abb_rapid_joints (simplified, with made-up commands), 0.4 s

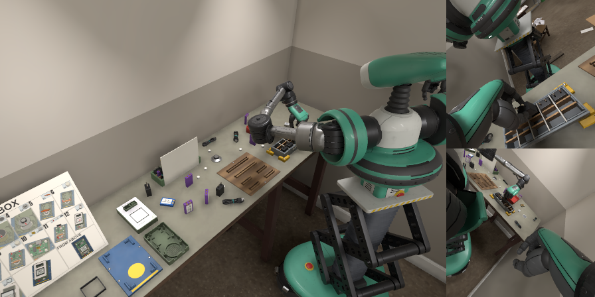R joints 135 122 -71 138 -49 101 166, 211 -331 322, 1 0 -100, 71 71 0, 3, tips 15 34 124, 16 60 125, 6 43 74, -10 40 66, -22 39 60. L joints 77 41 -69 90 111 -105 -98, 426 141 94, -2 0 -100, 87 50 -2, 7, tips 16 -31 124, 17 -61 126, 7 -45 63, -10 -43 56, -22 -42 51. Torso joints 222. Base. Camera -658 815 964, 76 -21 -62, -27 -96 0
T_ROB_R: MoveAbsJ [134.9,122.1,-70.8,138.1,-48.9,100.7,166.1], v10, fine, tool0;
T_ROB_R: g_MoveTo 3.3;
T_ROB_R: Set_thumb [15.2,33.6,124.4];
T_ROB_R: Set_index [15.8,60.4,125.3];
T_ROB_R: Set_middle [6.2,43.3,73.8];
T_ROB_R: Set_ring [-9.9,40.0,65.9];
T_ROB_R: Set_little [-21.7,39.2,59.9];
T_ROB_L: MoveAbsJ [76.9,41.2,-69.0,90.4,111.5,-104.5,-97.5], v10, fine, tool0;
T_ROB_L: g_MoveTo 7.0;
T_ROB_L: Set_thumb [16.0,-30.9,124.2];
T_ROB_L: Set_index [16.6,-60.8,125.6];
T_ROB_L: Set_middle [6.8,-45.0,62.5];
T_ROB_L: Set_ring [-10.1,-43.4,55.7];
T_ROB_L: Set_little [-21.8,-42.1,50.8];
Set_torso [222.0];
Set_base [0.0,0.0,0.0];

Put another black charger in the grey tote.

T_ROB_R: MoveAbsJ [134.9,122.2,-70.9,138.2,-48.9,100.7,166.1], v10, fine, tool0;
T_ROB_R: g_MoveTo 3.2;
T_ROB_R: Set_thumb [15.0,34.2,124.5];
T_ROB_R: Set_index [15.7,60.4,125.3];
T_ROB_R: Set_middle [6.6,43.0,73.7];
T_ROB_R: Set_ring [-10.0,39.9,66.1];
T_ROB_R: Set_little [-21.5,39.3,60.0];
T_ROB_L: MoveAbsJ [76.7,42.2,-69.6,91.0,112.2,-102.7,-99.1], v10, fine, tool0;
T_ROB_L: g_MoveTo 0.0;
T_ROB_L: Set_thumb [18.2,-47.5,119.1];
T_ROB_L: Set_index [18.6,-44.8,120.0];
T_ROB_L: Set_middle [6.8,-45.1,62.6];
T_ROB_L: Set_ring [-10.3,-43.7,55.5];
T_ROB_L: Set_little [-21.1,-41.3,51.4];
Set_base [0.1,-0.1,0.0];
